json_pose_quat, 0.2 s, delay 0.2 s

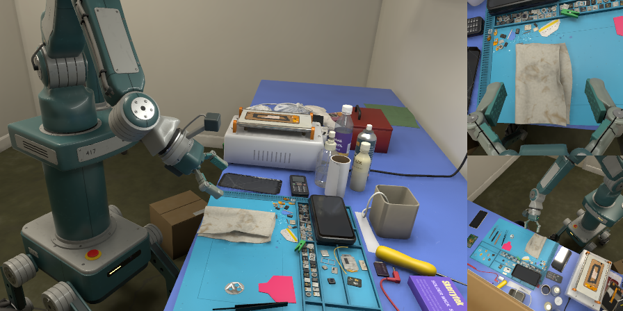R 615 -84 129, 61 48 -63, 47 -86 -20, 70. Base. Camera 962 -593 474, -49 76 -43, 83 55 4
{"arm": {"position": [0.615, -0.084, 0.129], "rotation": [0.193, -0.884, -0.184, -0.383], "gripper": 0.070}, "base": [0.000, 0.000, 0.000]}

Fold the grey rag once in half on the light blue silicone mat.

{"arm": {"position": [0.590, -0.066, 0.172], "rotation": [0.108, -0.879, -0.224, -0.406]}}
